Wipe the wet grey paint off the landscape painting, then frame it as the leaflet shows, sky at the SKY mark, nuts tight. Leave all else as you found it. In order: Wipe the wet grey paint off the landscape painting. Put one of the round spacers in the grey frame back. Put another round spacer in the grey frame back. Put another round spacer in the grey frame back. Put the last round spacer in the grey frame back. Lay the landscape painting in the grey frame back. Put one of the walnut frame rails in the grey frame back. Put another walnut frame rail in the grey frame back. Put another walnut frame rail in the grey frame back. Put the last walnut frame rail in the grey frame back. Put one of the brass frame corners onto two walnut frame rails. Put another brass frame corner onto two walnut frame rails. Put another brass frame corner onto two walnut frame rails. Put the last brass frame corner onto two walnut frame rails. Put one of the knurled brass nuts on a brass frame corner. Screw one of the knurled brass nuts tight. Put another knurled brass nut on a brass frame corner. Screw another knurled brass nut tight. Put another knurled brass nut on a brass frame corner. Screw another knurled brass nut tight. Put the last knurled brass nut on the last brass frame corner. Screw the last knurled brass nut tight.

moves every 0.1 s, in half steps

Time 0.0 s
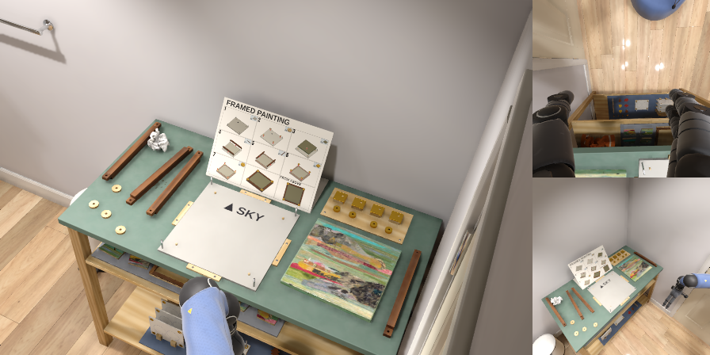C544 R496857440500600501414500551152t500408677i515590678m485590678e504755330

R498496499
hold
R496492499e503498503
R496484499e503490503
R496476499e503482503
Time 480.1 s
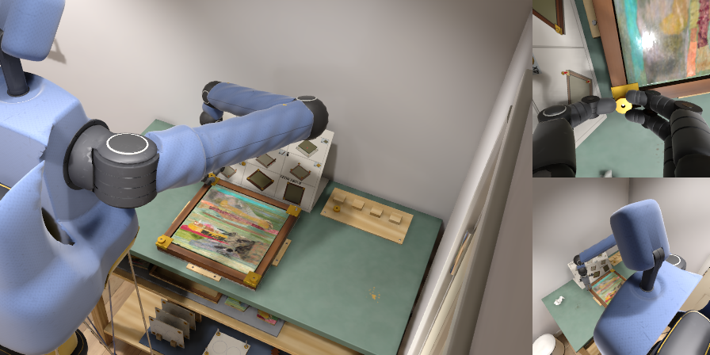C544 R476880637500600500429500430012t500481658i515516660m485517660e544752567

R500496500501602498500
R500496500500602500500
R500496500500602500500e503528484
R500496500501602498500
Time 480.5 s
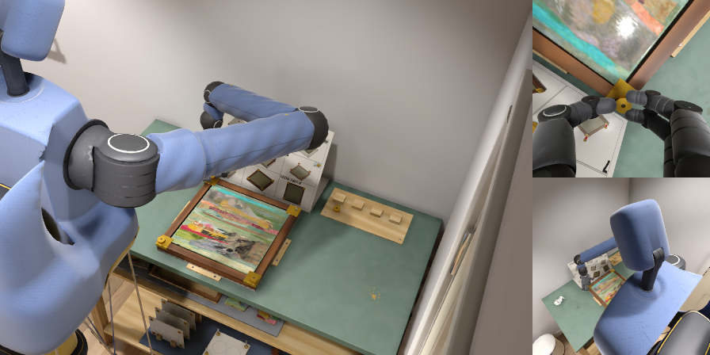C544 R476880637500600500400500496012t500481658i515516660m485517660e545759563

R497496501501602498500
R497496501500602500500
R497496501500602500500e500524487
R498496499501602498500
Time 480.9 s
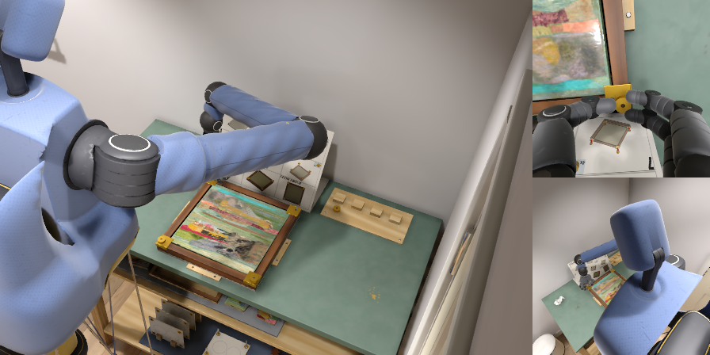C544 R476880637500600500424500565012t500481658i515516660m485516660e545765560

R497496501501602498500
R497496501500602500500
R497496501500602500500
R497496501500602500500e496520494
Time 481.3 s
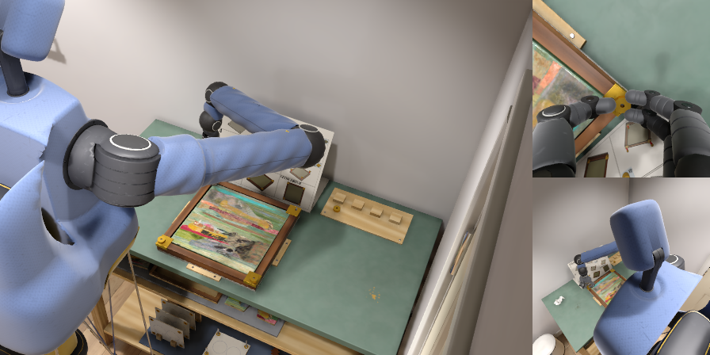C544 R476880637500600500487500599012t500480659i515515660m485516660e544771558

R497496501501600498500t500506497
R497496501501586498500t500503499i500498499m500498499e499498502
R497496501500566500500t500499500i500501500m500501500
R497496501500526500500t500498500i500502500m500502500
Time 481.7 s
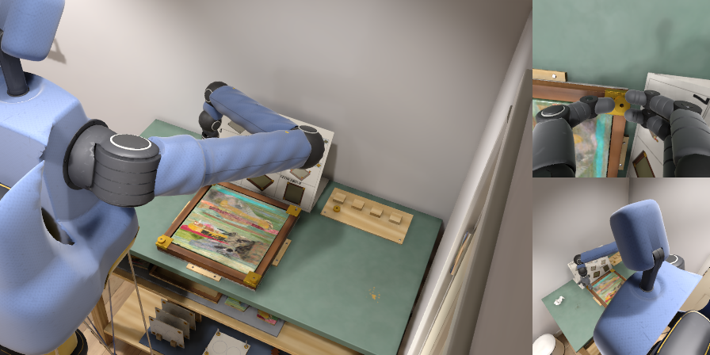C544 R476880637500600500542500591014t500479659i515515660m485516660e543771558

R498496499500482500500t500498499i500504500m500504500
R498496499500442500500t500497500i500505500m500504500
R501498498500414500500t500496500i500506500m500505500
R501498498500402500500e506474508
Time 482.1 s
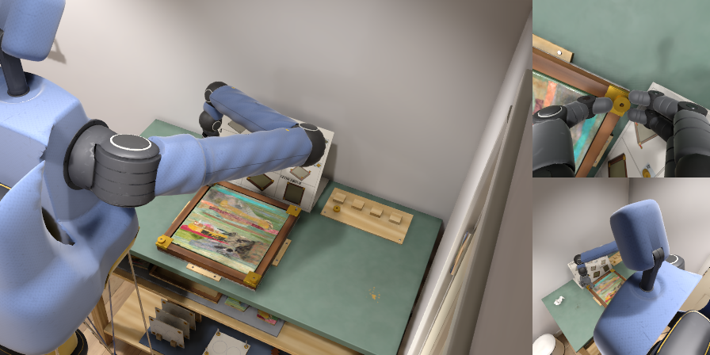C544 R476880637500600500497500600023t500475659i515521660m485521660e544770559

R500496500500398500500t500499500
R498496499500398500500t500501500
R498498499500398500500t500502500
R499496502500398500500e502472511
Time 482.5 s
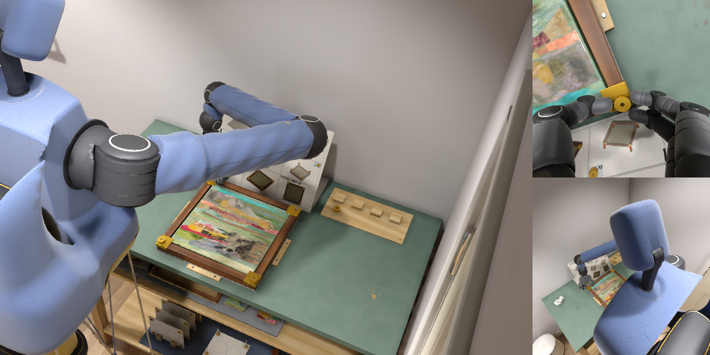C544 R476880637501600500431500572024t500476659i515523660m485522660e545764561

R500496500498398499500
R499496502499398502500
R497498501499400502500e500472513
R499498502500400500500
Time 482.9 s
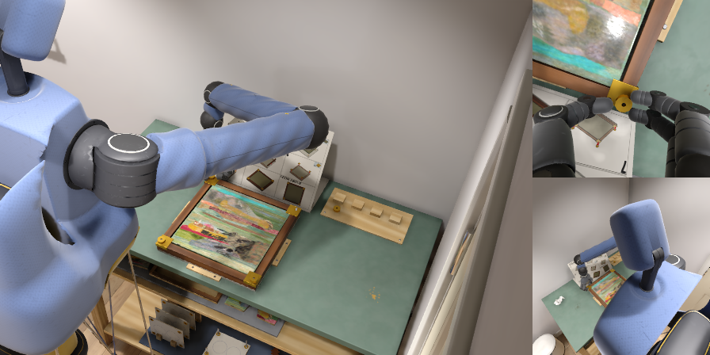C544 R477880638500600500400500507024t500476659i515523660m485522660e545758563

R497496503500398500500
R497498501500398500500
R496496501500398500500e496466518
R496496501500398500500
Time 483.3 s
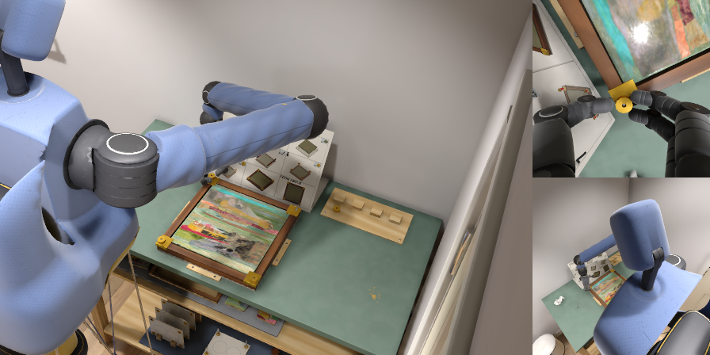C544 R476880638500600500422500437024t500476659i515523660m485522660e544752567

R495496502500398500500
R496498501500400500500
R496496499500398500500e495466515
R496496499500398500500
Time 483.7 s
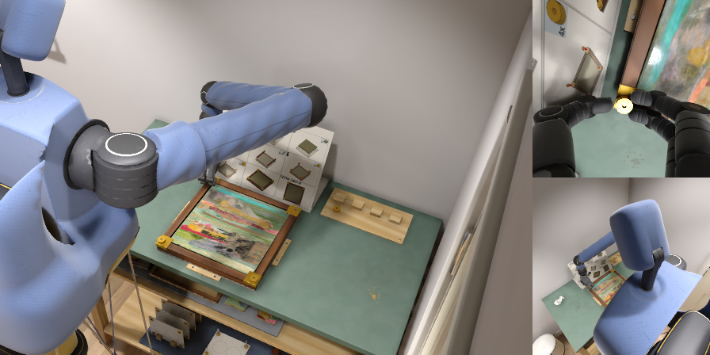C544 R476880638501600500485500401024t500476659i515523660m485522660e543744570

R494496500500398500500
R494498498500396500500e489464519
R496496499499394502500
R497496497497394501500
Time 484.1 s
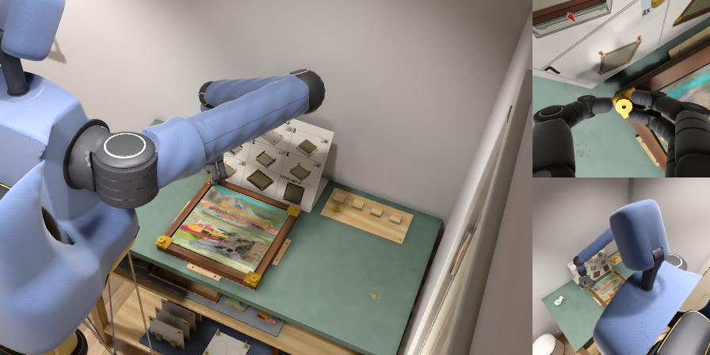C544 R476880638500600500557500418024t500476659i515523660m485523660e541736574

R495498496498394499500
R495496496500394500500e484460520
R497496497500394500500
R499496497499394502500
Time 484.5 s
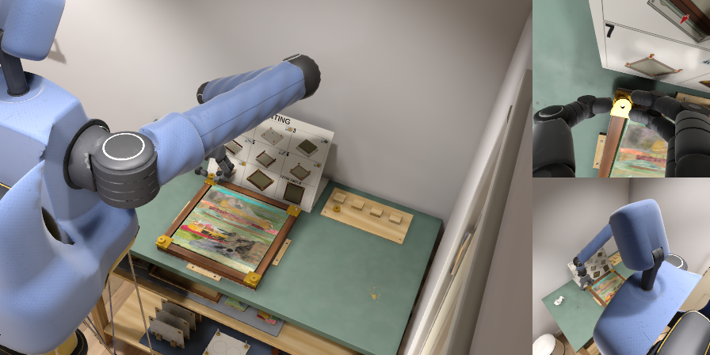C544 R475880638501600500598499481024t500476659i515523660m485523660e537728579

R498498495499396502500e480460520
R497498497500408500500t500505500i500495500m500495500
R497496497500426500500
R499496497500454500500i500495500m500495500
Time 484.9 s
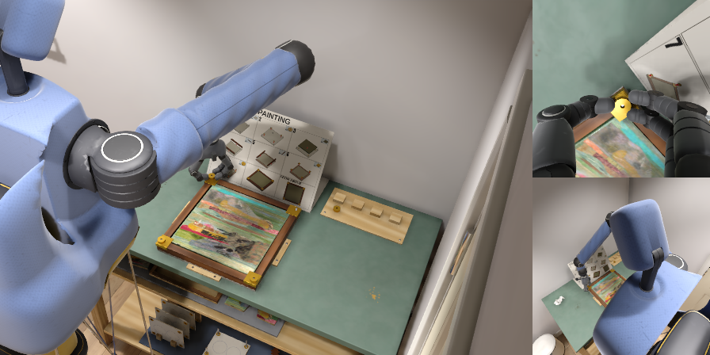C544 R475880637500600500591500541017t500479659i515519660m485519660e533720583

R501496498500480500500t500498500i500495500m500495500
Ri500495500m500495500
Rt500500499i500500499m500499500
Rt500504498i500499499m500499499
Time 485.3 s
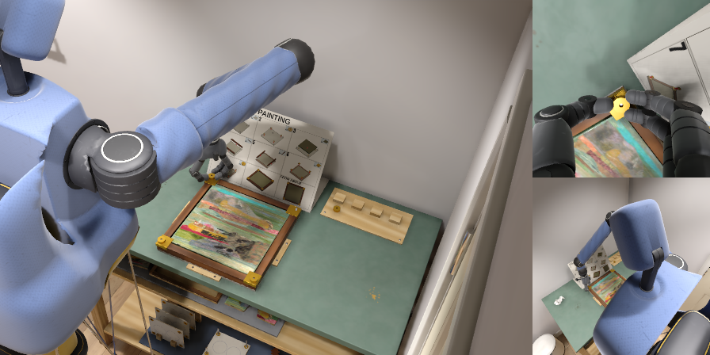C544 R475880637500600500589500545016t500477659i515516660m485516660e532719583

R496498499500512500500t500507497i500498498m500498498e522542480
R496498501500530500500
R498498499500558500500m500496498
R497496503501584498500t500505498i500497499m500496498
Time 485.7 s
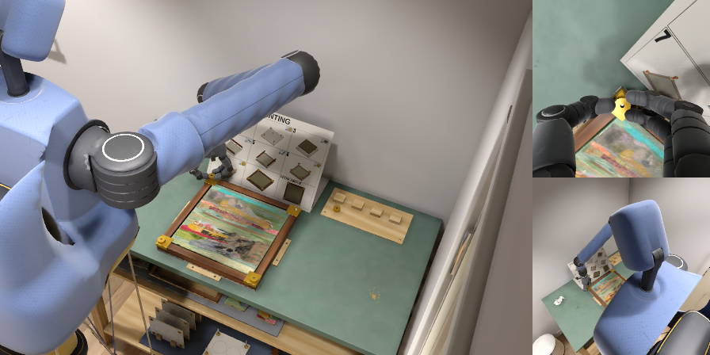C544 R475880637500600500597500525013t500480658i515515659m485516660e536725580

R497498503501600498500t500506497m500495497
R499496504501606498500
R499496504500608500500t500507497i500495498m500493497
R499496504500606500500
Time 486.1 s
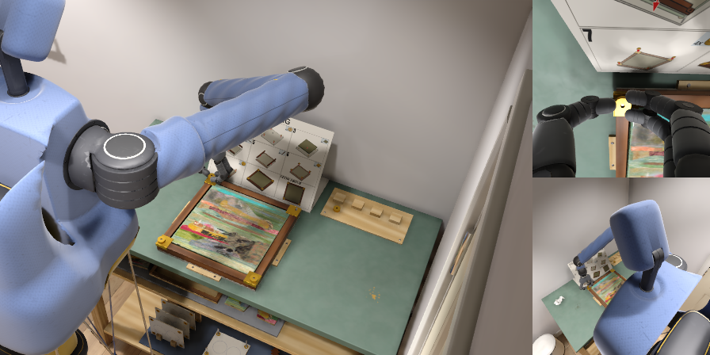C544 R475880638500600500583500444012t500481658i515515659m485517660e540735575

R501496504501606498500e510538482
R501496503501606498500
R501496503501606498500
R501498503501606498500
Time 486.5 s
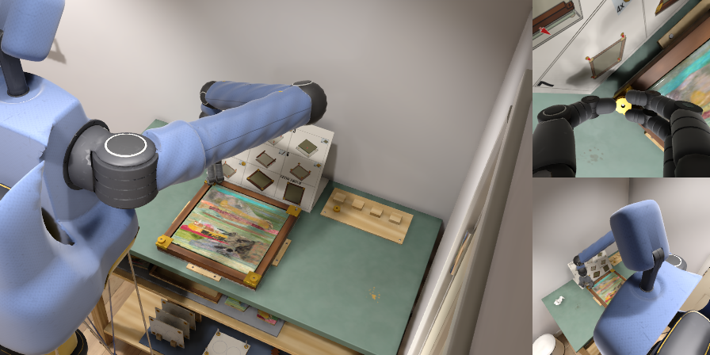C544 R476880638500600500521500402012t500481658i515515660m485517660e543743571

R501496503501606498500e505534485
R501496503500604500500
R501498503500602500500
R502496501501602498500
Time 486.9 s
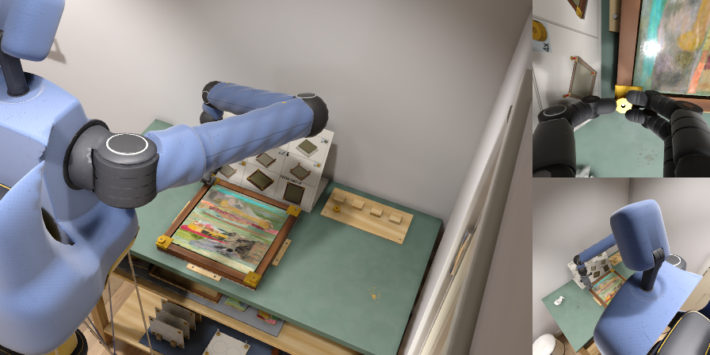C544 R476880638500600500449500414012t500482658i515516660m485517660e544750567

R500496500501602498500e503530486
R500498500501602498500
R500496500500602500500
R500496500500602500500
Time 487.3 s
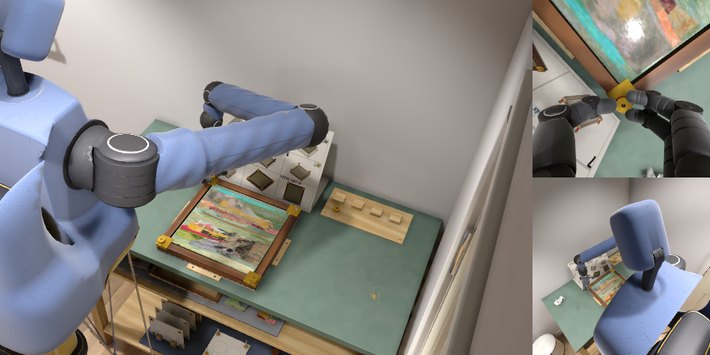C544 R476880637500600500407500462012t500482658i515516660m485517660e545757564

R500496500500602500500e500528487
R500496500501602498500t500505498i500494497m500492495
R497496501501604498500
R497496501500604500500
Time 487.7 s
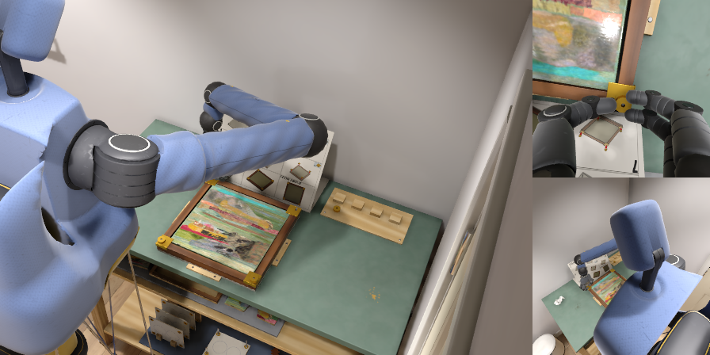C544 R476880637500600500410500543012t500481659i515516660m485516660e545763561

R497496501500602500500e497524490
R498496499500602500500
R497496501501602498500
R497496501501602498500
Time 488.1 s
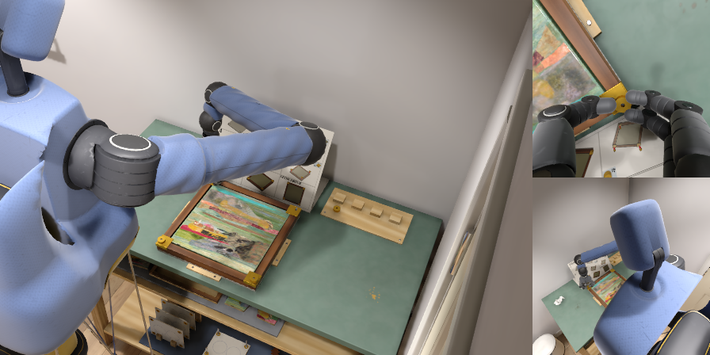C544 R476880636501600500462500593012t500481659i515515659m485516659e544769559

R497496501500602500500e496522492
R497496501500602500500
R497496501500594500500t500504498i500497499m500496498e497510497
R497496501501574498500t500501500i500499500m500499500e501490504
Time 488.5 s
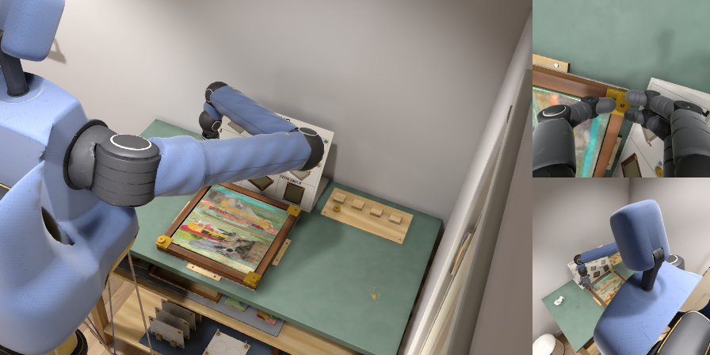C544 R476880637500600499530500595012t500480659i515515660m485516659e543773558

R497496501501544498500t500499500i500501500m500501500
R497496501500500500500t500498500i500503500m500503500
R500496500500458500500t500497500i500504500m500504500
R500496500500426500500t500496500i500505500m500504500
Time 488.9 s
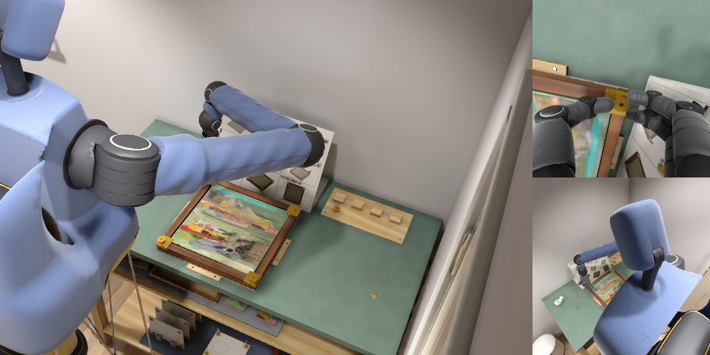C544 R476880637501600500522500597019t500477659i515518660m485519660e544770559

R501498498500408500500m500503500
R500498500500402500500
R500496500500400500500t500500499i500502500m500502500
R498496499499400502500
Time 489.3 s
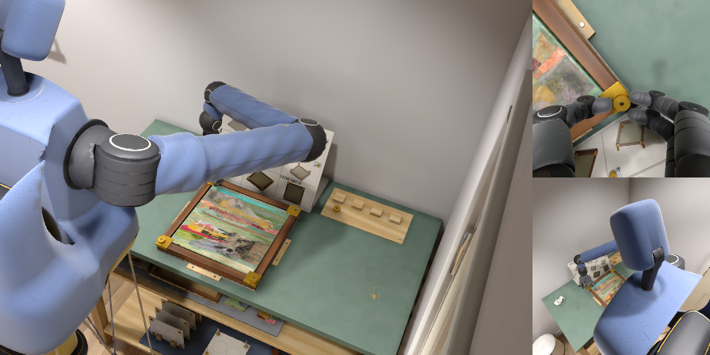C544 R476880637501600500453500588024t500475659i515521660m485521660e544767560

R500496500499400502500t500501500e506472508
R500498500500400500500
R498498499500402500500
R497496501500400500500
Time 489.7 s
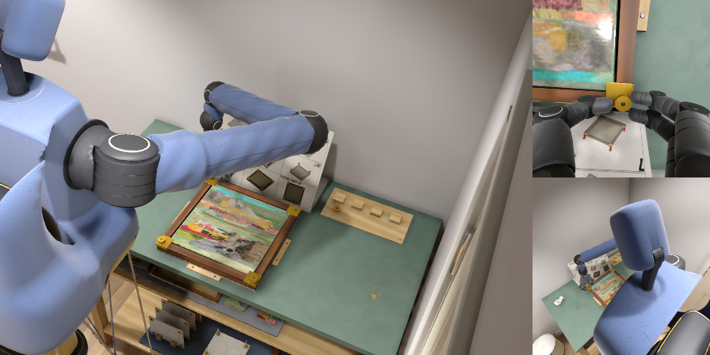C544 R477880637500600500406500535024t500476659i515522660m485522660e545761562

R499496502500400500500e499470515
R497496501500402500500
R497496503500400500500
R497498503500398500500e497470516
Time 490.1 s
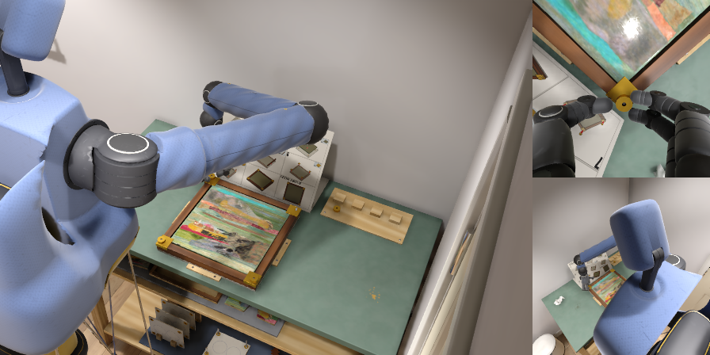C544 R477880638500600500407501464024t500476659i515523660m485522660e545755565

R497498501500398500500
R496498501500396500500
R496496501500396500500e494468517
R496496501500398500500
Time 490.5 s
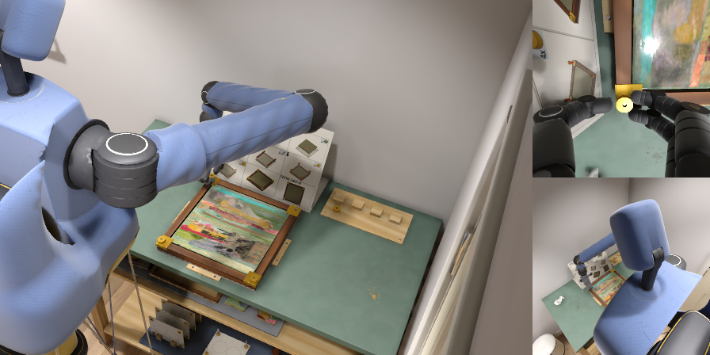C544 R476880638501600500457501410024t500476659i515523660m485522660e544748569

R496496501498398499500
R494498498498396499500e491466518
R494496498499396502500
R496496499499396502500
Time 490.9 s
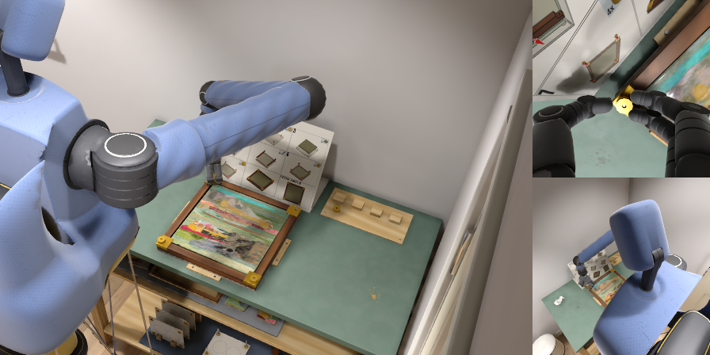C544 R476880638500600500530500405024t500476659i515522660m485522660e542740572

R494496498500396500500e490462518
R494496498500396500500
R495498496500396500500
R497498497499396502500e484462520
